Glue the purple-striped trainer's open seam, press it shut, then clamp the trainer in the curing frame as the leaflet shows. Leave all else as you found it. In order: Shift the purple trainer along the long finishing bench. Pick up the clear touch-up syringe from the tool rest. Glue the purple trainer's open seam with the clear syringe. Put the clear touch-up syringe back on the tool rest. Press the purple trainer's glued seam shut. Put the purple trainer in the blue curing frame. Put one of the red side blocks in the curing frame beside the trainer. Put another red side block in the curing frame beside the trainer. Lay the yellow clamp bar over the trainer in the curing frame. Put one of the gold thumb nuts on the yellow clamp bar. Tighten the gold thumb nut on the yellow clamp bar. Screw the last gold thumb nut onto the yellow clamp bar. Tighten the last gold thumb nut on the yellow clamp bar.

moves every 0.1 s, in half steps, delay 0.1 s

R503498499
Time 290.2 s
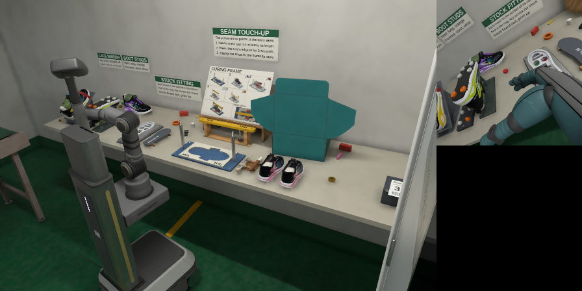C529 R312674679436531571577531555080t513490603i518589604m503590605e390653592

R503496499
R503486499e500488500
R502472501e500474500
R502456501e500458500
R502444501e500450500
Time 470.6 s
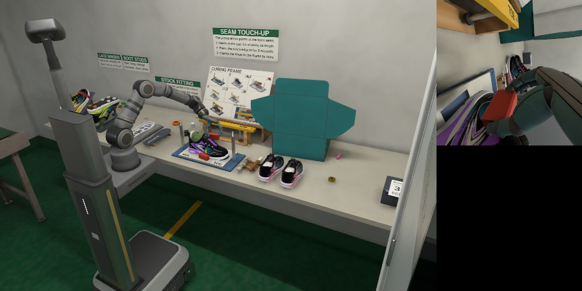C529 R484706649496582443596487475054t513505605i518572605m503572605e403630639

R500526500
hold
R500502500
hold
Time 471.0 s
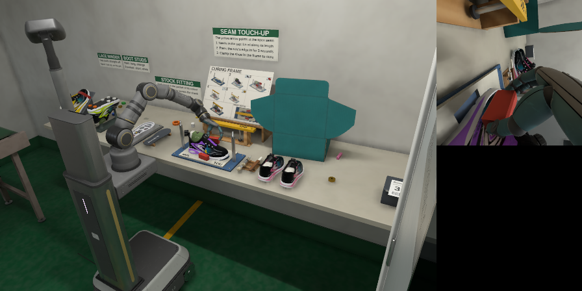C529 R484711649493583444595488470054t513505605i518572605m503572605e406634642

hold
R501522503
R502544504
R502552504
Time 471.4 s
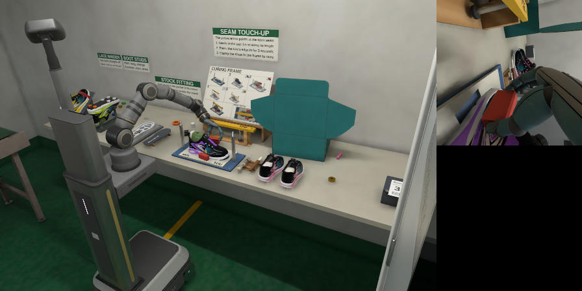C529 R484712649493583444595488470054t513505605i518572605m503572605e406635642

R501544503
R502530501501500498500
R500522500
R500516500
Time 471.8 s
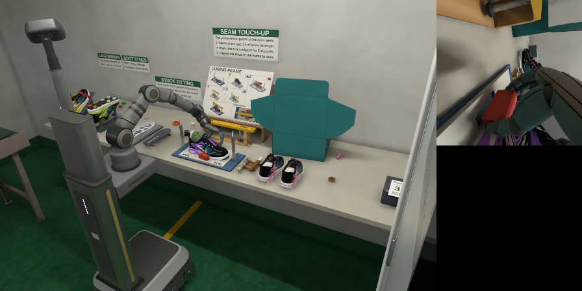C529 R485719649493583444595487470054t513505605i518572605m503572605e407639645

R500514500
R500512500
R500510500
R500508500
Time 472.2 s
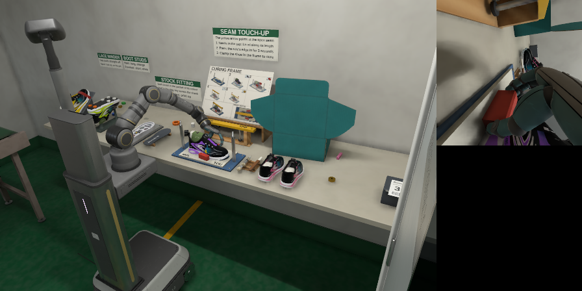C529 R485722649494583444594487470054t513505605i517572605m503572605e408640645

hold
hold
hold
hold
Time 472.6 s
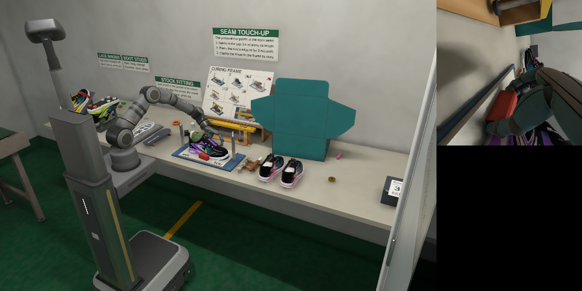C529 R485722649494583444595487470054t513505605i517572605m503572605e408641646

hold
hold
hold
R499498502t501520498i500488499m500493499
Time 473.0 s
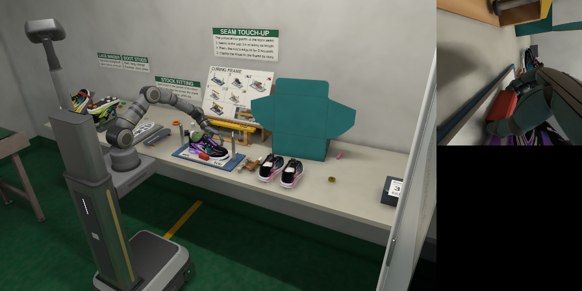C529 R485722649494583444595487470054t513505605i517572605m503572605e408640646

Rt499500500i500499500m500499500
R499496502t500499500i500501500m500501500
R501494503t500498500i500501500m500501500
R499494504t500499500i500502500m500502500
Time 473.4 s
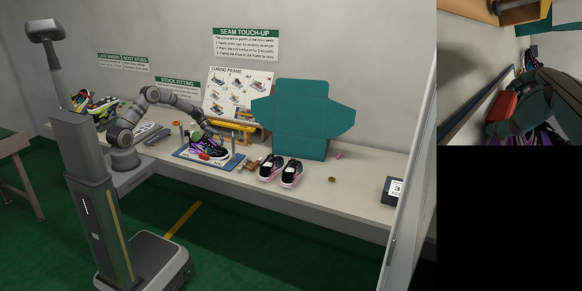C529 R485722649494583444595487470058t513503604i517574605m503574605e408640646

R500492507t500498500i500502500m500502500
R501484513t500493499i500508500m500508500
R502470518t500495500
R505452529t500497500i500504500m500505500
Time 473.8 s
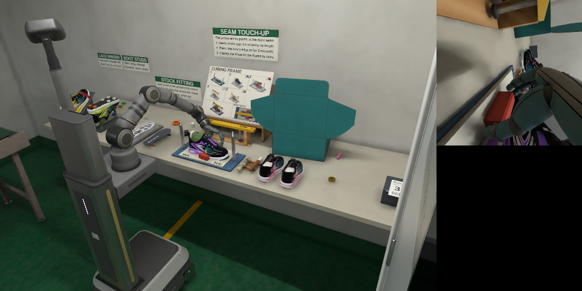C529 R485721651494583444595487470067t513499604i517579606m503579606e408640646

R505440539t500501500i500499500m500500499
R506438542t500502500m500498500
R505446537
R503464524
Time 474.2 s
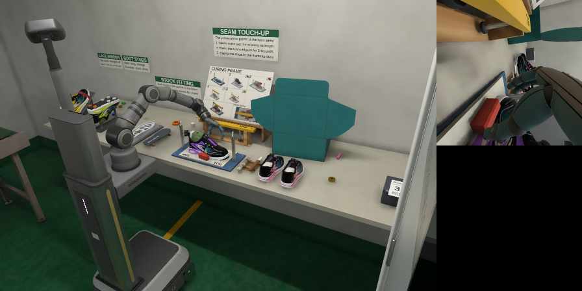C529 R485711657494583445595487470069t513499604i517580605m503580605e407639645

hold
hold
R500498500
hold
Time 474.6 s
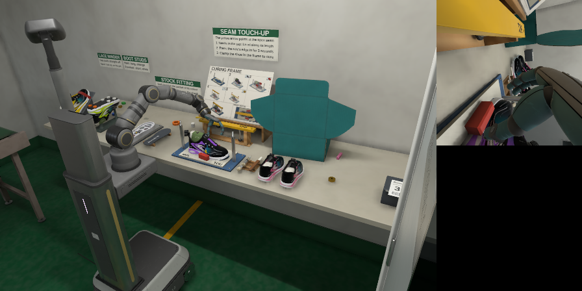C529 R486708659494583444595487470068t513499604i517580605m503580605e407639646

hold
R467492531505486496500t500507500i500495500m500495500
R435486562510472492500t500511500i500490500m500489500
R405480593514458490500t500506501i500498500m500499500
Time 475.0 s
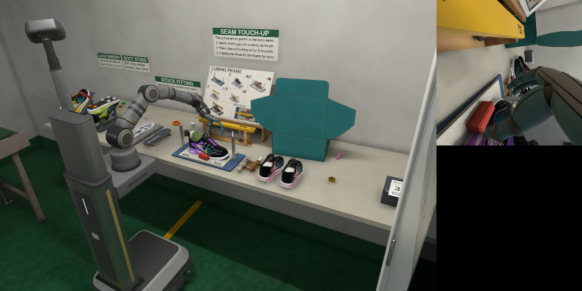C529 R484708661496584445595487473063t513502604i517577606m503577605e406639646

R396478599515454488500t501517499i500490500m500495499
R395478601517454489500t500503500i500498500m500497500e433448482
R396478599515454491500i500497500
R396478599517454492500t500502500i500497500
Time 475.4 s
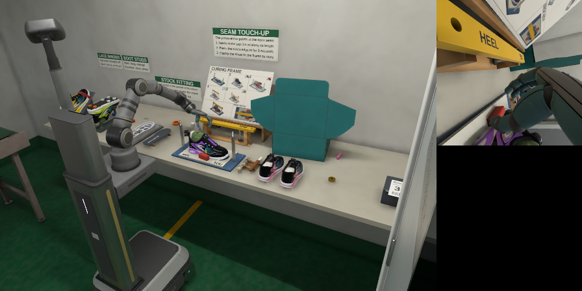C529 R470705675513587452598482493044t513514604i517569606m503572605e394629644

R398478600519454493500t500498500i500499500m500498500
R399478599518454495500
R399478599519454496500
R400480597518454498500
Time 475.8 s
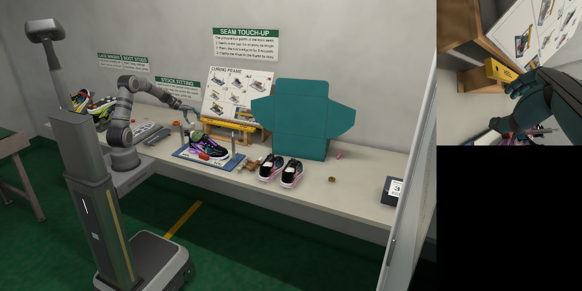C529 R451701695529590469595477520045t513511605i517568606m503569605e385623641

R399480599520454499500
R400480597519454500500
R402478598521454502500
R402478598521454502500
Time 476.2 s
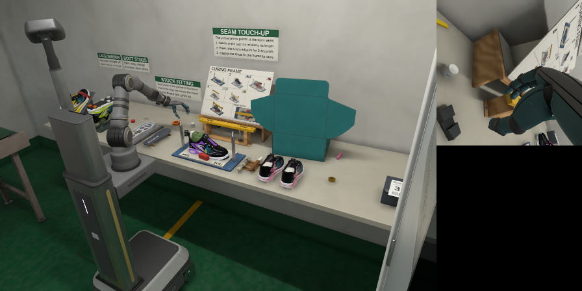C529 R435698711536592487587472541045t513511604i517569606m503569605e379621639

R402478598519454503500
R402478598518454505500
R404480597519454508500
R407480597519454508500
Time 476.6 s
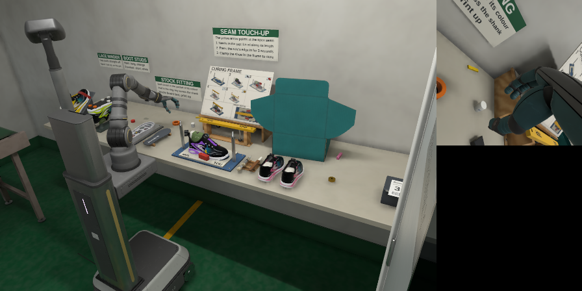C529 R419694728535593506574468559045t513511604i517569606m503569605e376621639

R408480595519454508500
R419480590516456508500
R438484583516460508500
R471490572513468509500
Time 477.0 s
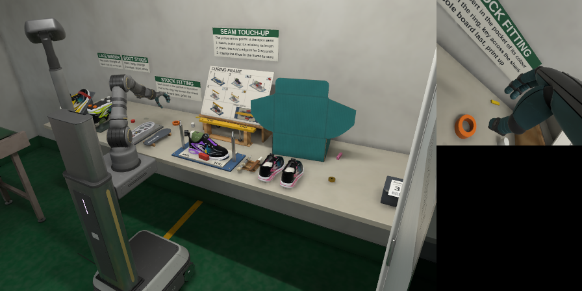C529 R405691743529593522561465571045t513511604i517569606m503569605e374622641

R502494559510476507500
R516496537507484504500
R514498519503492502500
hold
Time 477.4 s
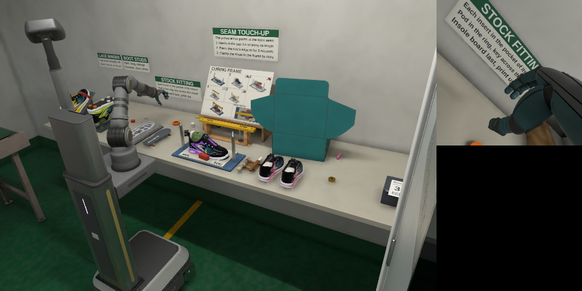C529 R402690754520593531550463578045t513511604i517569606m503569605e376625645

hold
hold
hold
hold
